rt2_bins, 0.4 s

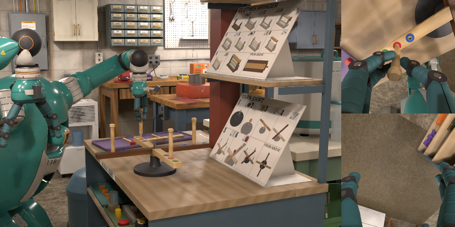R 288 -441 238, 0 0 -100, 49 87 -1, 126, tips 0 -75 146, 12 74 147, -12 74 147. L 399 223 180, 0 3 -100, -5 -100 -3, 5, tips 0 11 145, 12 -11 146, -12 -11 146. Base. Camera 836 -1426 470, -18 97 -16, 98 19 0

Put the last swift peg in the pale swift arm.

0 128 128 128 128 128 128 0 128 128 128 128 128 128 128 128 128 128 129 120 128 128 128 250 128 128 128 128 128 128 128 128 128 128 128 128
